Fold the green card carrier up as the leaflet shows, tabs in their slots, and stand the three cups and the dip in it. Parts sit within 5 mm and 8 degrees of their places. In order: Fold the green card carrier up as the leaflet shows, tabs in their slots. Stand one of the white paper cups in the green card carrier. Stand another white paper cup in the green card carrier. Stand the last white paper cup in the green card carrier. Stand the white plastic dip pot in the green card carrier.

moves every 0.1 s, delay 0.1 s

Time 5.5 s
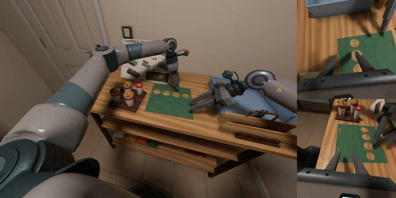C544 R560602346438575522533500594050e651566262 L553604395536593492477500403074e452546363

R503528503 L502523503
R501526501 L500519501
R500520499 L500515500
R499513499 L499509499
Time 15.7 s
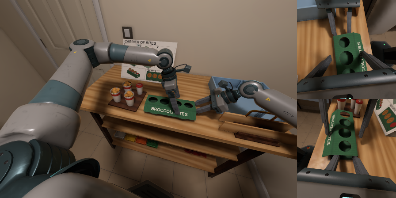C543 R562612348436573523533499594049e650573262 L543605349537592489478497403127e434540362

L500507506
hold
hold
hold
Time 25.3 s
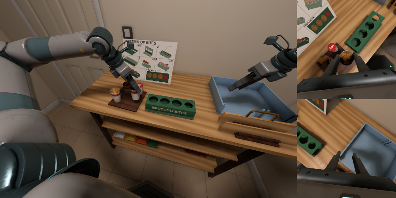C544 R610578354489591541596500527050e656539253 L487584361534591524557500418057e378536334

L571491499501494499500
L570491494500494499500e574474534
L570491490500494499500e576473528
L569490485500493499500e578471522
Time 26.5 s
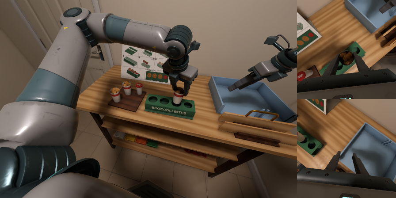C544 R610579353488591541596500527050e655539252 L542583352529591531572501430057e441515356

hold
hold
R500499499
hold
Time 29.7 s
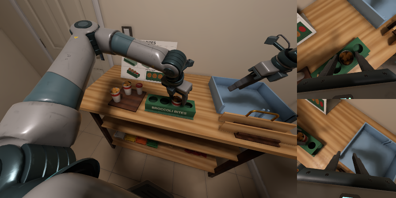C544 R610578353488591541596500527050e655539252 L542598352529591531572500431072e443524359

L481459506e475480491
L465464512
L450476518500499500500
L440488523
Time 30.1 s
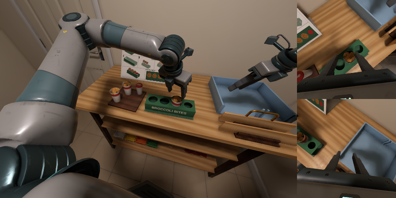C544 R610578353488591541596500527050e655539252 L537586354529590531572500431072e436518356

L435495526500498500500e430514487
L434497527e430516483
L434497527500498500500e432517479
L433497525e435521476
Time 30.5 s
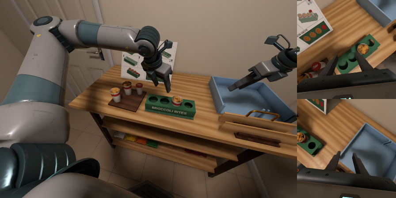C544 R610578353488591541596500527050e655539252 L518584362529590531573500432072e414521352

L432498521500498501500e436521473
L430498516e438522469
L430498510e440523465
L429498505500498501500e441524461
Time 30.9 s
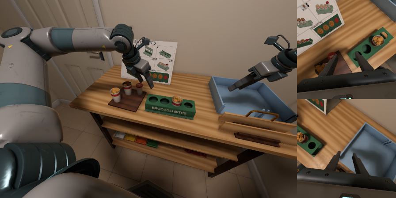C544 R610578353488591541596500527050e656539252 L496583369529590532574500433072e392528343

L429498500
L429498495
L430498492500498500500
L437500490
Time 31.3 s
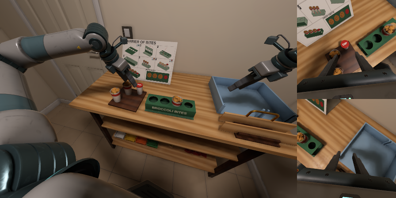C544 R610578353488591541596500527050e656539252 L473582370528591532575500434072e373537328

L448502490
L465504492
L481503495
hold
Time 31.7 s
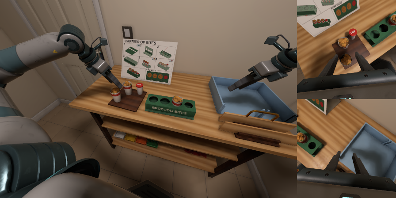C544 R611578354489591541596500527050e656539253 L455583367528590532576500435072e360546314

hold
hold
hold
hold
hold
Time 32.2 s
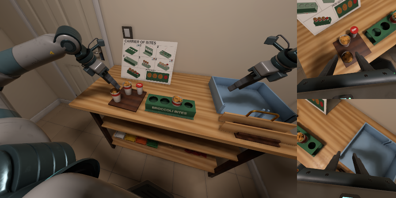C544 R610578354489591541596500527050e656539253 L453584367528591532576500435072e359547313

L501498498
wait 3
L502508499
L503517499
L503526499
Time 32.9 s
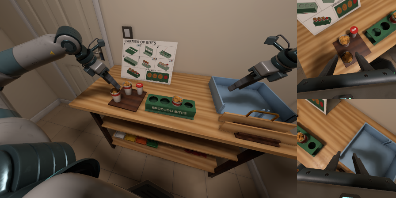C544 R610578354489591541596500527050e656539253 L453585367528591532576500435072e359547313

L502527499
L501524499
L501518498
L501510498
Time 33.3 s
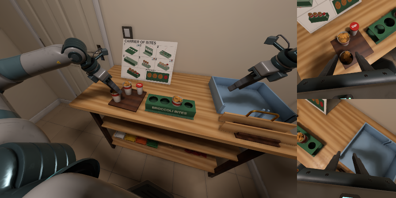C544 R610578354489591541596500527050e656539253 L454593367528591532576500435072e359549312

hold
hold
hold
L500499499500500500482
hold
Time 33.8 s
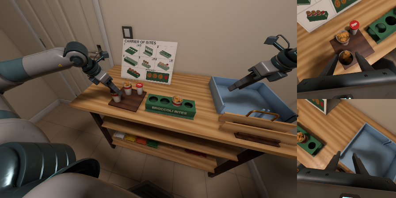C544 R610578354489591541596500527050e656539253 L454595367528591532576500435072e358550312

hold
hold
L500497499
L500487499500500501496
L503475499
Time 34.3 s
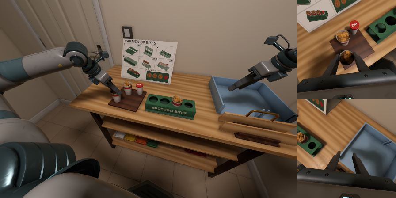C544 R610578354489591541596500527050e656539253 L454595367528591532576500435057e358550312

L516467500500503500500
L531466502500505500500e521475528
L547473503500508500500e531468537
L558481502500510500500e539467542
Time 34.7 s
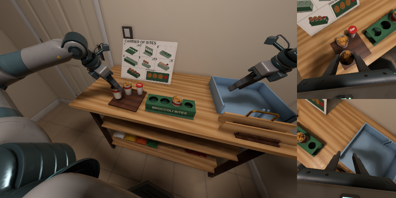C544 R611578354489591541596500527050e656539253 L458587367528591531575500433057e362546316

L565488499500512500500
L567491497500512500500
L567492493501512500500
L567492490501512499500
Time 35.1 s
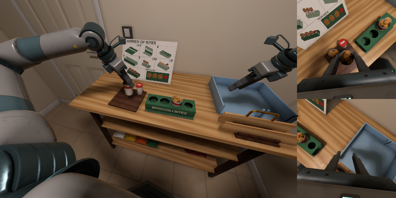C544 R610578354489591541596500527050e656539253 L477582368531591527566500425057e375535330

L566492487501512499500e552478534
L566492484500512499500e554477531
L565492481500512499500e556478528
L564492478500512499500e557480525
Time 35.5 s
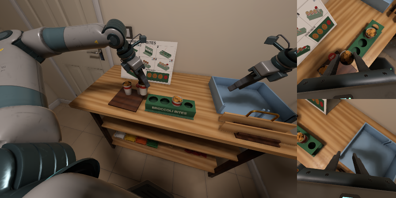C544 R610578353489591541596500527050e656539252 L499580365534591523555501417057e391528342

L562494476500512499500e558485523
L558497475500512499500e554489520
L543508480500509500500e542496516
L527517486500506499500e527504511
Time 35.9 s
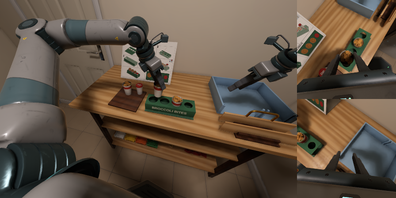C544 R610579353489591541596500527050e655539252 L519578359537591518544500410057e409522350

L512517493
L503510496500501499500
L500503498
hold
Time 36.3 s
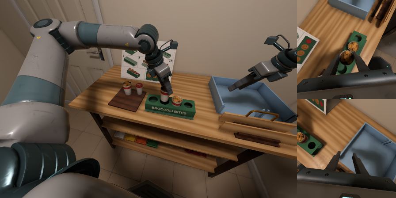C544 R610579353489591541596500527050e655539252 L526583355539591516539500408057e416522353

hold
hold
hold
L498499500
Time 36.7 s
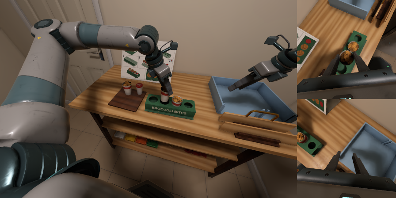C544 R610578353489591541596500527050e655539252 L526583355539591516539500408057e416523353

hold
hold
hold
hold
L499510499
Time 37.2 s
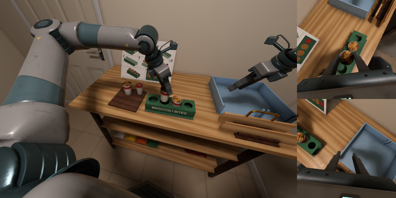C544 R610578353489591541596500527050e655539252 L526583356539591516539500408057e415523353

L499520499
L499531499
L499533500
L499530500
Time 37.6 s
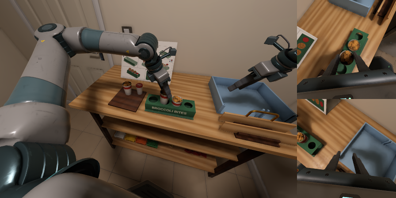C544 R610578353489591541596500527050e655539252 L526590356539591516539500408057e416526354

L499523499
hold
L499506498
hold
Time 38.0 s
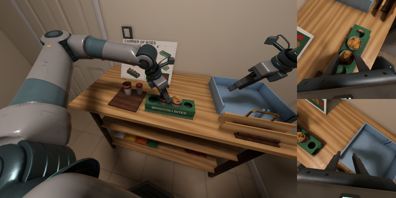C544 R610578353489591541596500527050e655539252 L526598356539591516539500408057e416531355

hold
L500501499500500500514
hold
hold
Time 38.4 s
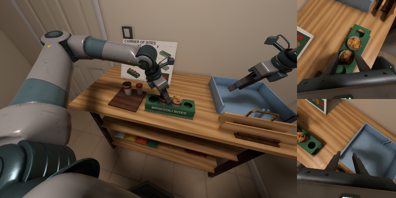C544 R610578353489591541596500527050e655539252 L526598356539591516539500408071e416531355

hold
L499496499
L499486499e501491498
L498474501e499486496
L491463506500498500500e492481492
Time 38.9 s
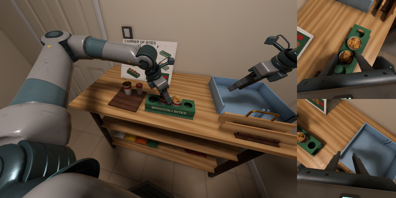C544 R610578353489591541596500527050e655539252 L526597355539591516539500408071e416531355

L482459512500497500500
L468468522500494500500
L456480530500492500500
L447491535500491500500
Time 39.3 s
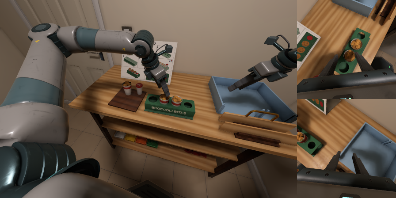C544 R610579353488591541596500527050e655539252 L521586359538591518542500409071e410525352

L443496535500490500500e453512479
L441497533501490500500
L440497531501489500500
L439497528501489500500
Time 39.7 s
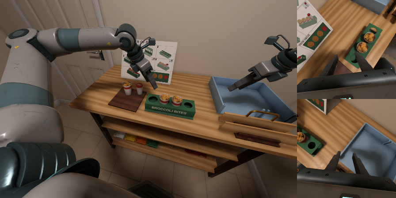C544 R610578353489591541596500527050e656539252 L504583370537591522551500414071e395529345

L437497526500489500500
L437497523500490500500
L438497520501490500500e463515471
L447500515501491500500e471512475
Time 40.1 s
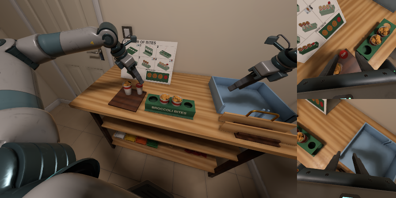C544 R610578353489591541596500527050e656539252 L483582379534590526561500421071e380535336

L459503510501493500500
L475504505
hold
L497500500500499501500
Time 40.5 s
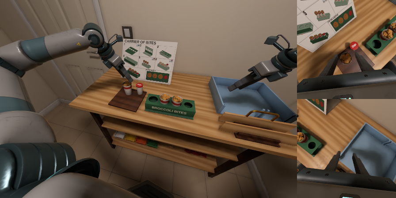C544 R610578354489591541596500527050e656539253 L469583384533590529567500426071e371539328

hold
hold
hold
hold
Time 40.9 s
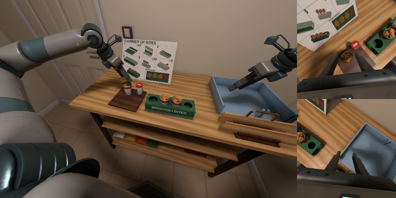C544 R610578354489591541596500527050e656539253 L467584384532590530568500427071e371539327

hold
L501498499
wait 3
L501508499
L502517500
L502526500
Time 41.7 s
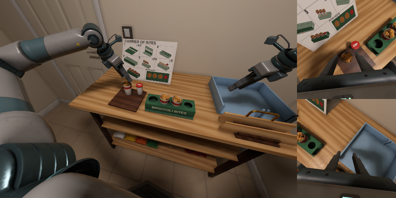C544 R610578354489591541596500527050e656539253 L468584384532590530568500427071e371539328

L502528500
L501524500
L500518499
L500510499
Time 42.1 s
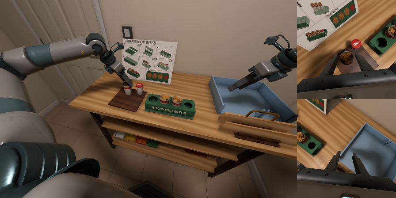C544 R610578354489591541596500527050e656539252 L468593384531590530568500427071e371542328

hold
hold
hold
hold
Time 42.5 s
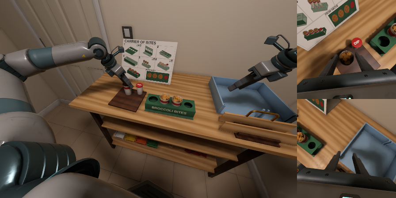C544 R610578354489591541596500527050e656539253 L468595385532590530568500427071e371543328

L500499498500500500483
hold
hold
hold
L501492499
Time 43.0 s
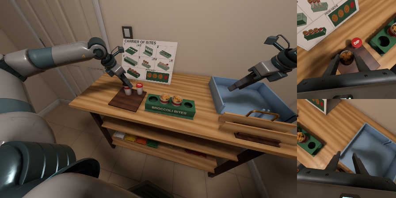C544 R610578354489591541596500527050e656539253 L468595384532590530568500427057e371543328

L501480499500500500496
L501466499
L500454499e506483503
L503448497
